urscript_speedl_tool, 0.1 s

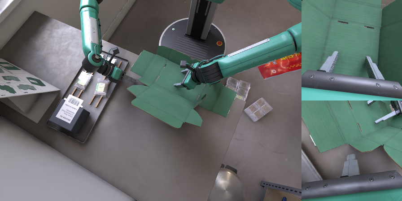R -141 788 368, 73 67 -11, 50 -64 -58, 0. L 88 790 369, -48 83 28, 50 0 87, 70. Base. Camera 1588, -7 95 31, 100 7 0

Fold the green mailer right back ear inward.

speedl(in_tool([0.123, 0.076, 0.003, 0.00, 0.00, 0.00]), a=5) # right
rq_move(255) # right
speedl(in_tool([-0.008, -0.002, -0.002, 0.00, 0.00, 0.00]), a=5) # left
rq_move(93) # left
set_base([0.000, 0.000, 0.00])
